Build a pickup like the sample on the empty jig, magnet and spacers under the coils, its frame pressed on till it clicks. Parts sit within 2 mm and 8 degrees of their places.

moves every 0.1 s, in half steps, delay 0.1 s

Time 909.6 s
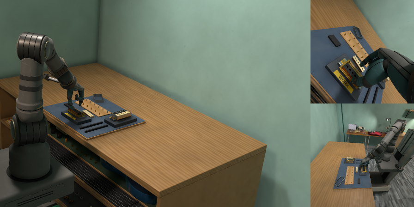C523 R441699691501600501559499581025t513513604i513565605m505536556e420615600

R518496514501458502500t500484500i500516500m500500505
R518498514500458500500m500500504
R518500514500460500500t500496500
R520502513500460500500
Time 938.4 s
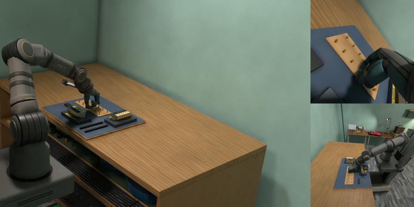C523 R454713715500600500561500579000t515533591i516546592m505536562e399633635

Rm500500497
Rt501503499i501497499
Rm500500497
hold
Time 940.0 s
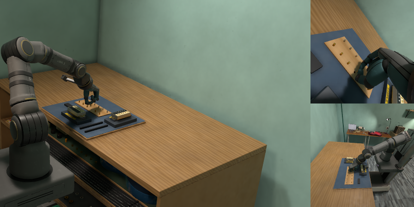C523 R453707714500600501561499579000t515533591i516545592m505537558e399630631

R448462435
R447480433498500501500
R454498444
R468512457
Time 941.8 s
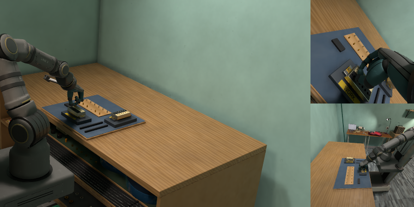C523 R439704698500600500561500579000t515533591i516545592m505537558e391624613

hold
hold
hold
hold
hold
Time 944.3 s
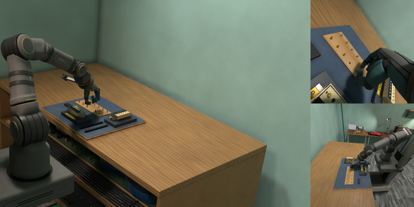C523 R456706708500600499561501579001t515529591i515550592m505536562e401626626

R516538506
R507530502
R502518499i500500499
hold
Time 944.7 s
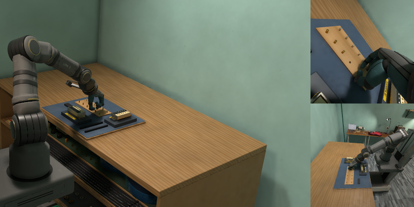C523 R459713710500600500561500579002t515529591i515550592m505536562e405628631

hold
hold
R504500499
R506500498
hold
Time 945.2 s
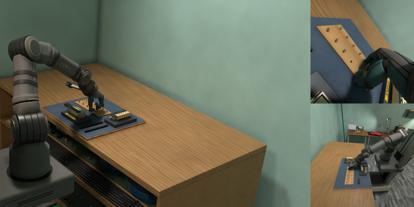C523 R459713710500600500561500579002t515529591i515550591m505536562e405628632

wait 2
Rt499505499i500495500
R499498498
Rt500504500
Rt500503500i500495500
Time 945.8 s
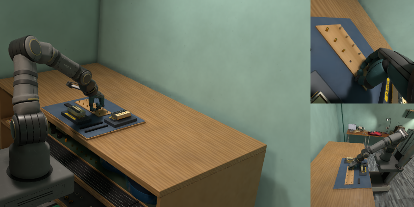C523 R459713710500600500561500579000t514532590i515547592m505536562e406628632

Rt500499499i500499499
Rt500500499i500498499m500500498
Rt501503498i501497498m500500497
Rt501503499
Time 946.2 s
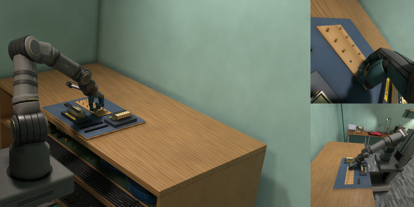C523 R459713710500600500561500579000t514532590i516545591m505536562e405628631

Rm500500498
Ri500498499m500500498
R502498499
R502496499
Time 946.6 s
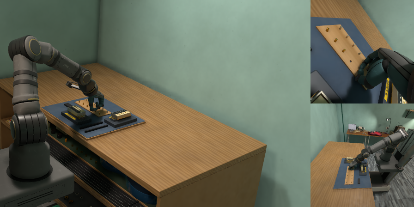C523 R459713710500600500561500579000t515533590i516545591m505536559e406628631

R502492499
R502486499
R499476496
R494462491
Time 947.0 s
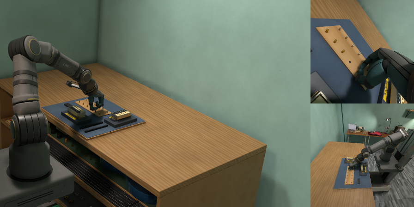C523 R459712710500600500561500579000t515533590i516545591m505536558e405628631

R479450483
R461446469
R443454457
R432468448
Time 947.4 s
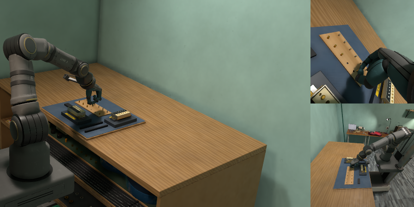C523 R455704707500600500561500579000t515533590i516545591m505536558e402625624

R435484449
R445502459
R464514472
R482516486
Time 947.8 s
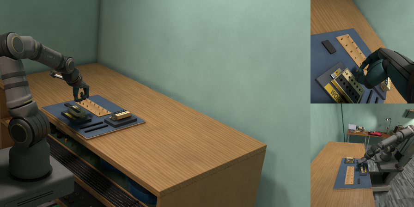C523 R443700698500600500561500579000t515533590i516545592m505536558e395622612

hold
R501504498
hold
hold
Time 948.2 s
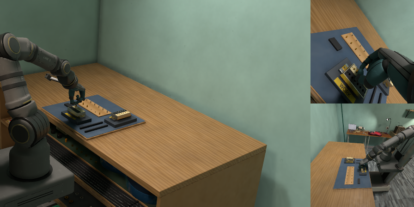C523 R441702696500600500561500579000t515533590i516545592m505536558e394622611

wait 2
R504500499
R505502497
hold
R502504499
R502506499
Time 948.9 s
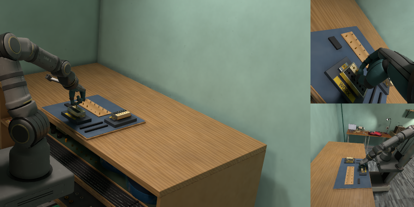C523 R441702696500600500561500579000t515533590i516545592m505536558e394622611

R502508499
R502510499
R502510499
hold
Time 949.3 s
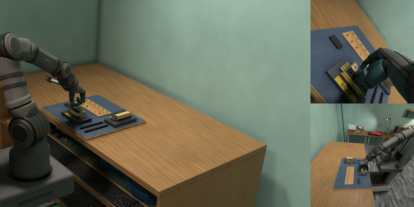C523 R441704696500600500561500579000t515533590i516545592m505536558e394622611

hold
R502500499
hold
hold
Rt500501499i500499500
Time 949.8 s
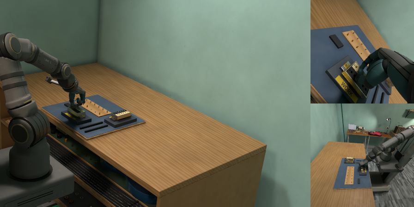C523 R441705696500600500561500579000t515533590i516545592m505536558e394622612

R502496499t500500501i500499500
R502492499t500499500i500501500
R504488501t500498500i500502500
R522484506t500496500i499504500m500500501
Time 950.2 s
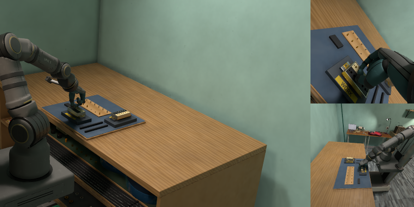C523 R441704696500600500561500579000t515533591i516545592m505536558e394622612

R543484513t500497500m500500502
R566492524i500503500e536500536
R581504530m500500502e544506550
R585520531m500500502
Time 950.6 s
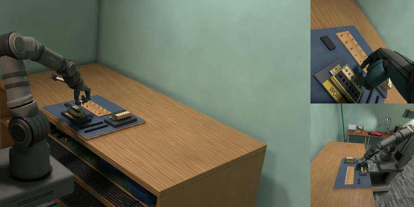C523 R449702699500600500561500579001t515529591i515549592m505536560e400622617

R578530527m500500502
R559538519
R539540512m500500501
R520538505
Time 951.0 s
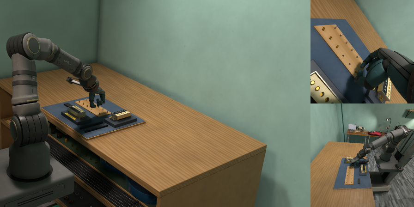C523 R462707703500600499561501579002t515529591i515550592m505536562e407624625

R508532500
R502518499
hold
hold
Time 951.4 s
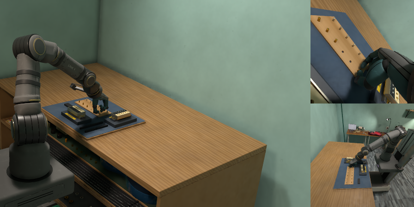C523 R464713704500600500561500579002t515529591i515550592m505536562e410625628

hold
Rt500503500i500497500
R502500499t500505500i500495500
Ri500495500
Rt500504500i501495500
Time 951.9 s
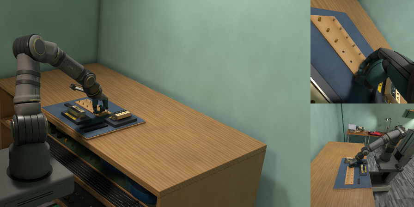C523 R464713704500600500561500579000t515532591i515547592m505536562e410625628

Rt500499500i500499500
Rt500501498i500498498m500500499
Ri500498498m500500498
Rt501503499i501497499m500500497
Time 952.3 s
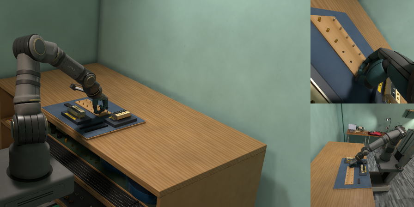C523 R464713704500600500561500579000t515532590i516545592m505536562e410625628

hold
Rm500500498
Rt500503499m500500498
R502498499
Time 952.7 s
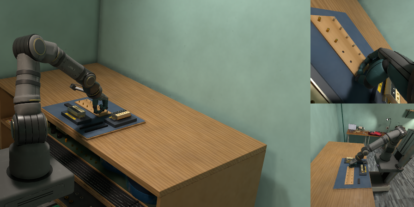C523 R464713704500600500561500579000t515532591i516545592m505536559e410625628

R502494499
R502490499
R499484498
R497474497
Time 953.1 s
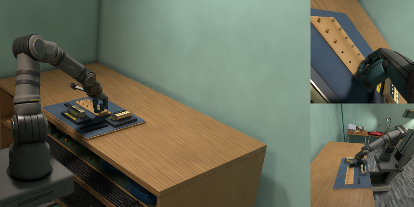C523 R464712704500600500561500579000t515532591i516545592m505536557e410625628

R492462494
R478456489
R464454483
R448458475
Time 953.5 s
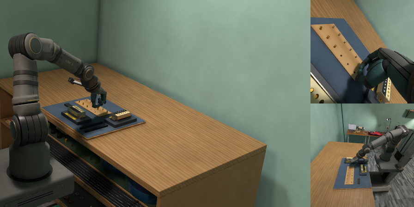C523 R461705703500600500561500579000t515533591i516545592m505536557e408623624

R438466469
R434478468e455492448
R436490469
R448502475
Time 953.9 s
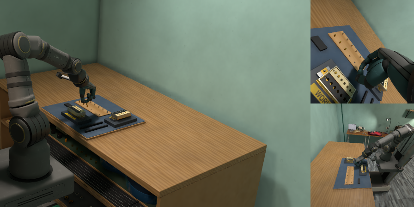C523 R449699698500600500561500579000t515533591i516545592m505536557e401621614

R462512481
R480514489
R493512496
R499508498
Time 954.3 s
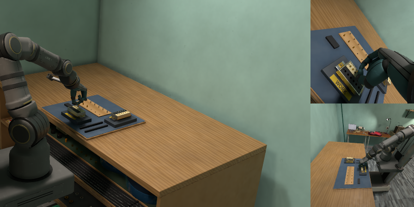C523 R442702694500600500561500579000t515533591i516545592m505536557e395621609

hold
R502500499
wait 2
R502500499
R502502499
R502504499
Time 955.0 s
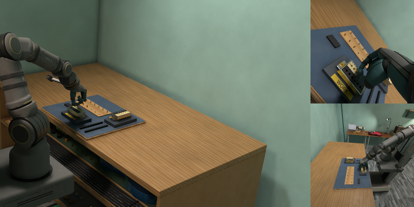C523 R442702694500600500561500579000t515533591i516545592m505536557e395621610

R502506499
R502508499
R502510499
R502512499
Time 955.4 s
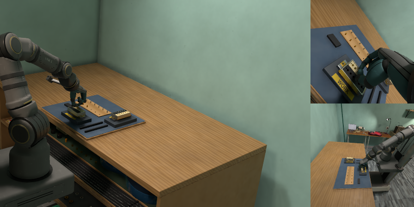C523 R442703694500600500561500579000t515533591i516545592m505536557e395621610

hold
hold
hold
R502498499t501502499i500498499
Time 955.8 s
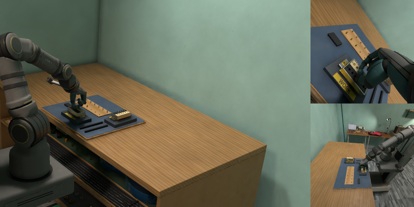C523 R442705694500600500561500579000t515533591i516545592m505536557e395621611

R502496499t500501500i500499500
R502492499t500499500i500501500
R503488503t500498500i500502500
R506484523t500497500i500503500
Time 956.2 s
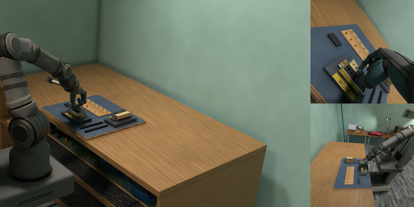C523 R442704694500600500561500579000t515532591i516545593m505536557e395621611

R512484546t500497500i499505500m500500502
R520490573i499503499m500500503
R524502589m500500504
R525518595
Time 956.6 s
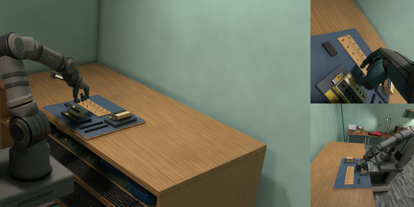C523 R445702704500600500561500579001t515529591i515550592m505536560e396623617

R523532587
R518542566
R511544543
R508540521
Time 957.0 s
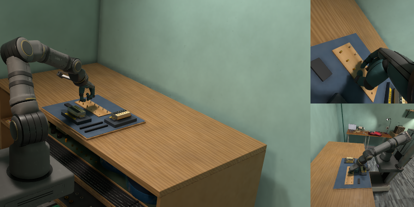C523 R448708719500600499561501579002t515529591i515550592m506536562e399631632

R504530507m500500501
R502518499
hold
hold
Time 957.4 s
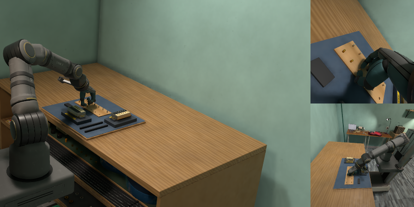C523 R449713721500600500561500579002t515529591i515550592m506536562e400634636

hold
Rt500505499i501495500
hold
R502500501t500505500i500495500
Rt500503500i500496500
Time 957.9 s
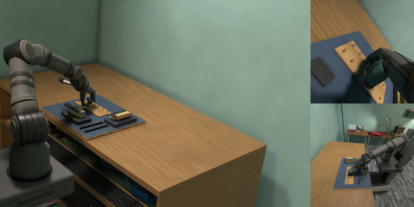C523 R449713721500600500561500579000t515532590i516546592m506536562e400634636

R502500499t500499499i500499499
Rt501500499i501498498m500500498
Rt501502498i501497498m500500497
hold
